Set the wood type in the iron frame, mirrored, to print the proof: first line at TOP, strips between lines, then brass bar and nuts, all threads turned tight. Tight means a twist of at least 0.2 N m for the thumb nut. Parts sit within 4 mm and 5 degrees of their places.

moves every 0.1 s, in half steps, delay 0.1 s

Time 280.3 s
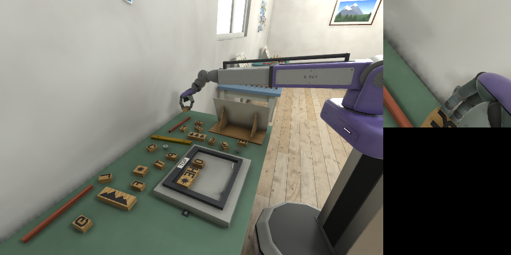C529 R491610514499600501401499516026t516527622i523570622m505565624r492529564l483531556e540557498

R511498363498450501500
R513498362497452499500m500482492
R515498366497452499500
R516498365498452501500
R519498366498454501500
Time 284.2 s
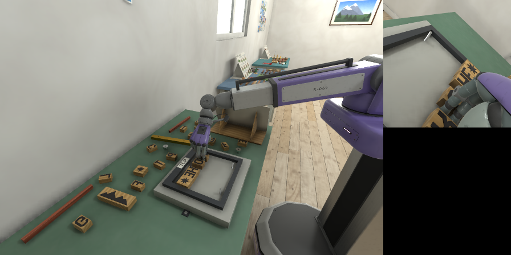C529 R511621409500600498463498407026t515526622i523569622m506565624r492529564l483531556e542566433

R505498504m499501500r500500501l499500500
R506496506i500502500m500501500r500500499l501500500
R504494507t500500499i500502500r500500499l501500500
R504488507t500497499i500504500m500503499
R507478508t500493500i500508501m500508499r500500503l500500502
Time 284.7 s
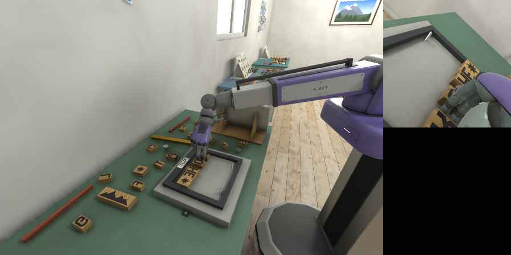C529 R512621410500600498463498407030t515524622i523571622m505567625r492529564l483531556e543565434

R514464513499494498500t500491500i500513501m500513498l500500508
R524458523499486494500t500490500i500514501m501514499r499501509l500499509
R546466550498472488500t500490500i500512500m501513499r499501506l499501507
R570482576496456481500t500490500i500511499m501510500r499501504l500501504
R584494588499448478500r500501503l500501502
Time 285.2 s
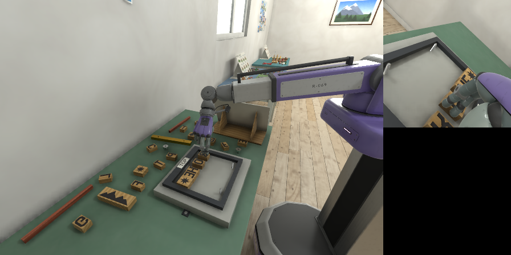C529 R519613418506600497477499403061t515511622i523589623m506585623r492530572l482531565e543559444

R585498590501446477500i500503499r500501503l500501503
R577502581502452478500r500501503
R561508564504462482500i500498500r500501503l500501502
R541518541504474486500i500498501l500501502
R523522524502484492500i500497501l500500503
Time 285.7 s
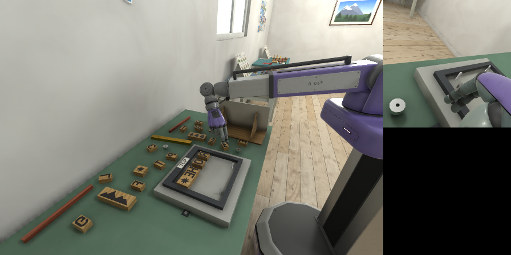C529 R538614438521598503517500401070t515506622i523593622m506589623r492531577l482532568e542562455

R510516510
R505506504i500498500
hold
hold
hold
